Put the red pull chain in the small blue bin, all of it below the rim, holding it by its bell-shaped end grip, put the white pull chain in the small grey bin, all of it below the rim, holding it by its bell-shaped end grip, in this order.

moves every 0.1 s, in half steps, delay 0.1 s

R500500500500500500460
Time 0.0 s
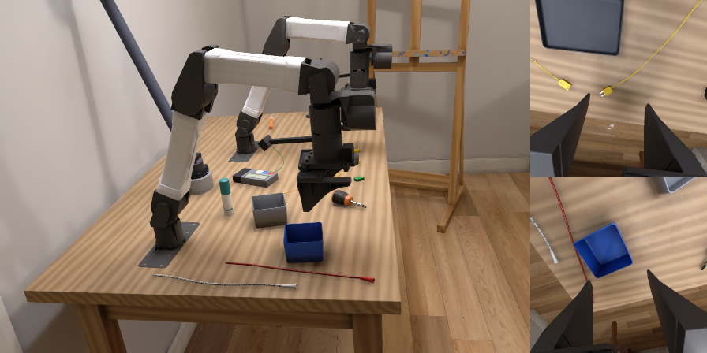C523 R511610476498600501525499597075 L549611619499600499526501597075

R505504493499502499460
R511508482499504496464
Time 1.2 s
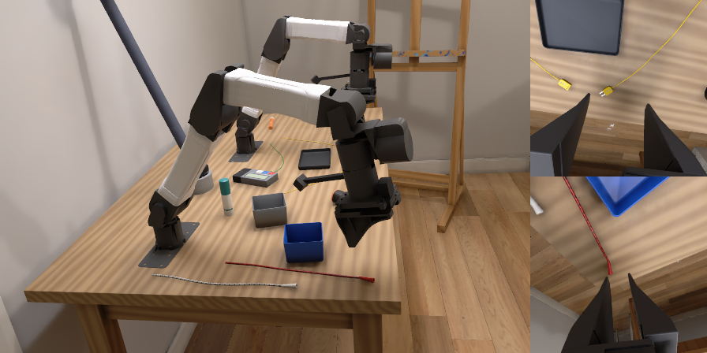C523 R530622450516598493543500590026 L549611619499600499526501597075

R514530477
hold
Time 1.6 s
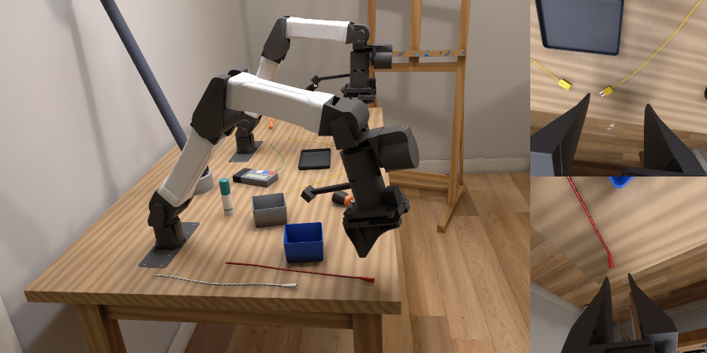C523 R533624447520598491544500590026 L549611619499600499526501597075

R495542488501508504500
R497564481501516504500
R500580479501518504500
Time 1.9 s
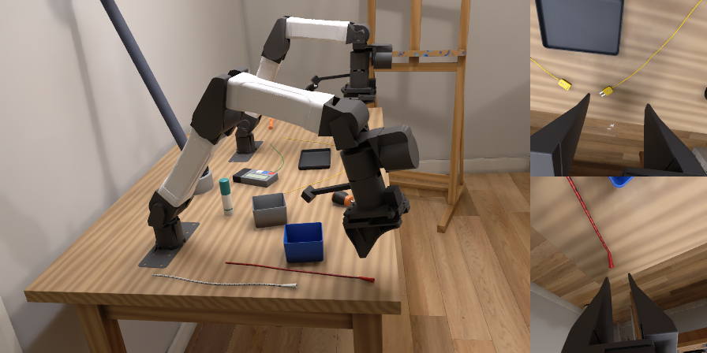C523 R533625446520597490545500589026 L549611619499600499526501597075

R500578479500518503500
R499566484
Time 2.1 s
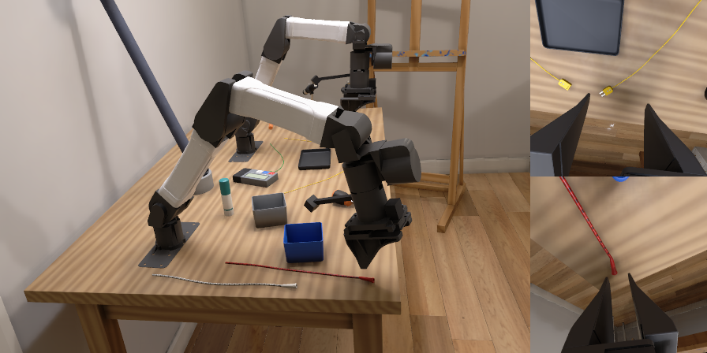C523 R533631445519598490549500587026 L549611619499600499526501597075

R496550490
R497534494
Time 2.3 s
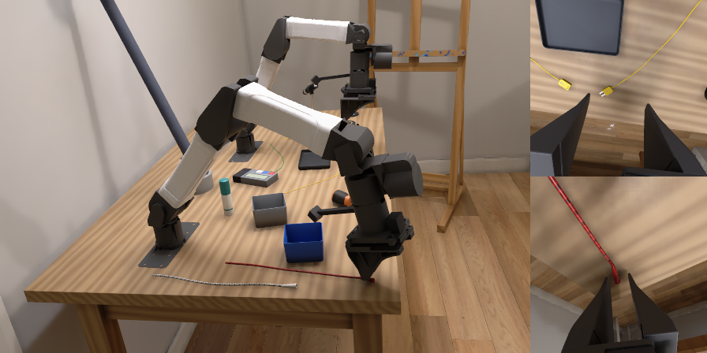C523 R534636443519598489553500585026 L549611619499600499526501597075

hold
hold
R495528494501504501474
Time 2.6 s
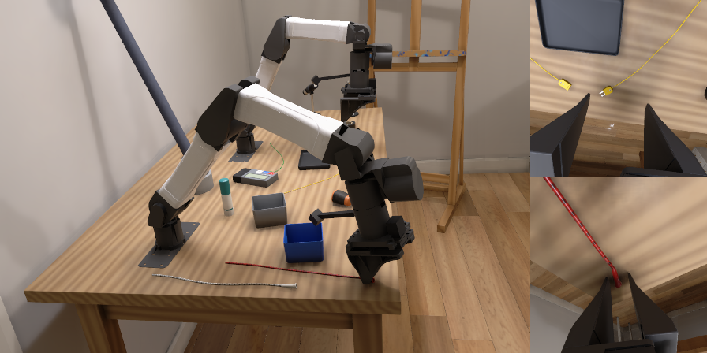C523 R534637443519598489553500585026 L549611619499600499526501597075

hold
hold
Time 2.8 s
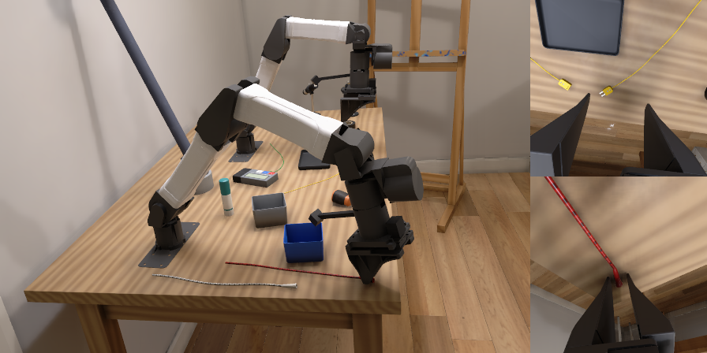C523 R534637443519598488553500585023 L549611619499600499526501597075

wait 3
R498516507
R495502507500502497500
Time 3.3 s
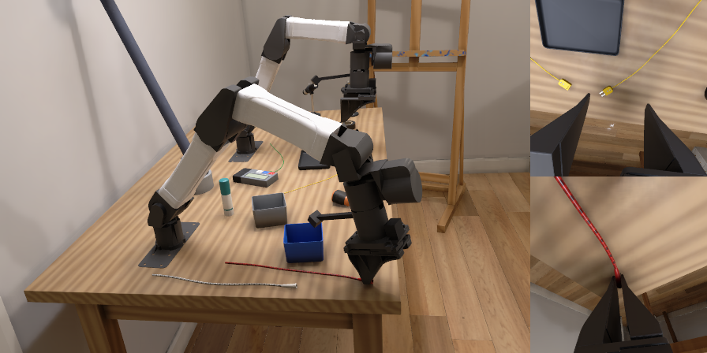C523 R533637442518598488554501584008 L549611619499600499526501597075

R493472507499502493500
R488438508496502487500
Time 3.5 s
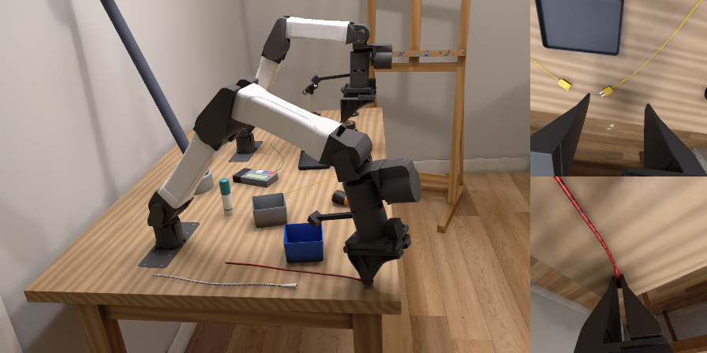C523 R533636442519597487554501584008 L549611619499600499526501597075

R495398510494500481500
R500370508489498475500
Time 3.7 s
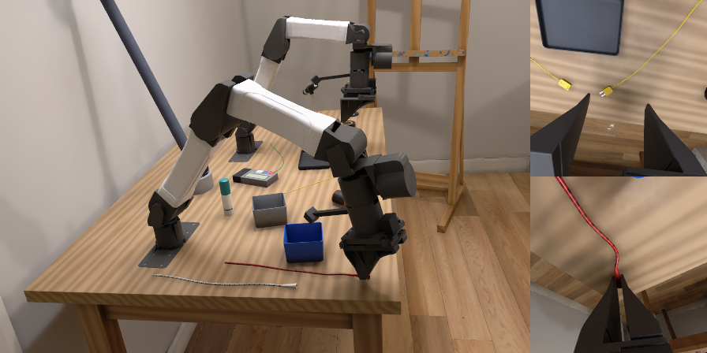C523 R532633443521597487554500584008 L549611619499600499526501597075

R497360508487498474500
R491364514490498477500
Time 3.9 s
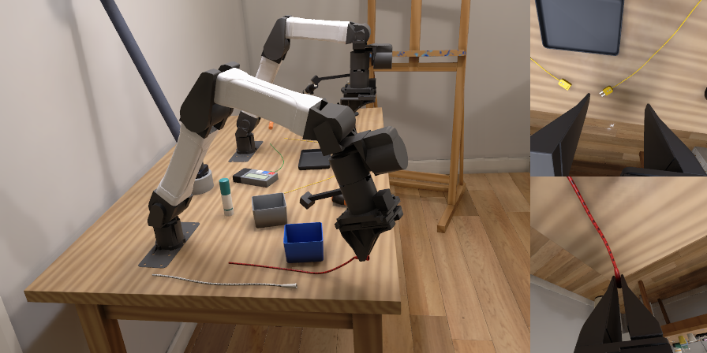C523 R532625443526595484554499584008 L549611619499600499526501597075

R482368522491498478500
R479370524491496478500
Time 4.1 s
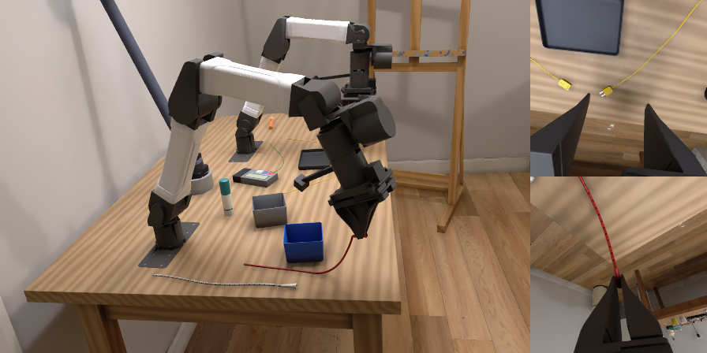C523 R532613443534592480554498584008 L549611619499600499526501597075

R482364525491496475500
R484358528490494474500
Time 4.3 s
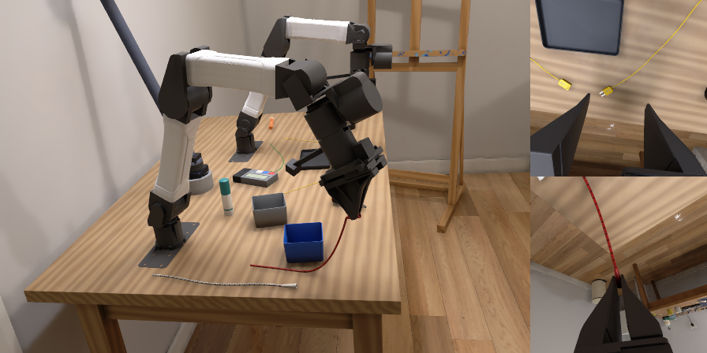C523 R529602445539589478553497585008 L549611619499600499526501597075

R487360533490492474500
R487368539490492477500
